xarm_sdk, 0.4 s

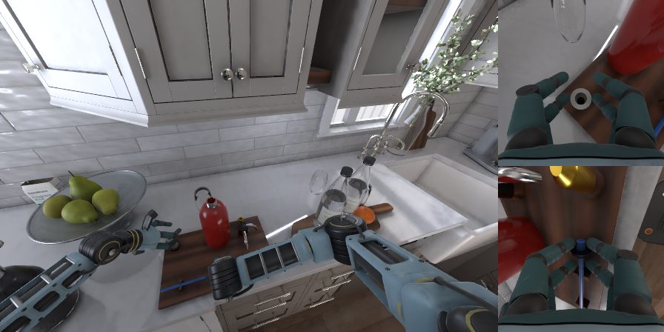R 392 -7 37, 42 1 -91, -91 -2 -42, 14, tips 19 -15 131, 19 15 131, -19 15 131, -19 -15 131. L 548 164 99, 50 -51 -71, -72 -70 0, 33, tips 19 25 131, 19 -25 131, -19 -25 131, -19 25 131. Base. Camera 138 -22 663, 78 -21 -60, -26 -97 0
right.set_servo_cartesian([392.4, -6.8, 37.4, -155.0, 0.1, -88.6])
right.set_gripper_position(110)
right.move_thumb(18.6, -15.3, 130.8)
right.move_index(18.6, 15.4, 130.8)
right.move_middle(-18.6, 15.4, 130.8)
right.move_ring(-18.6, -15.3, 130.8)
left.set_servo_cartesian([548.2, 164.2, 98.9, -180.0, -45.1, -45.7])
left.set_gripper_position(255)
left.move_thumb(18.6, 24.5, 131.1)
left.move_index(18.6, -25.1, 131.2)
left.move_middle(-18.6, -25.1, 131.2)
left.move_ring(-18.6, 25.1, 131.2)
base.move(0.0, 0.0, 0.0)

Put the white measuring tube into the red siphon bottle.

right.set_servo_cartesian([392.4, -6.4, 37.4, -155.0, 0.1, -88.6])
right.set_gripper_position(37)
right.move_thumb(18.6, -11.5, 131.0)
right.move_index(18.6, 12.0, 131.0)
right.move_middle(-18.6, 9.0, 130.8)
right.move_ring(-18.6, -9.0, 130.8)
left.set_servo_cartesian([548.3, 165.0, 99.0, -179.9, -45.0, -45.7])
left.set_gripper_position(122)
left.move_thumb(18.6, 16.2, 129.3)
left.move_index(18.6, -12.5, 127.7)
left.move_middle(-18.6, -12.5, 127.9)
left.move_ring(-18.6, 12.4, 127.9)
base.move(-0.2, 0.1, 0.0)
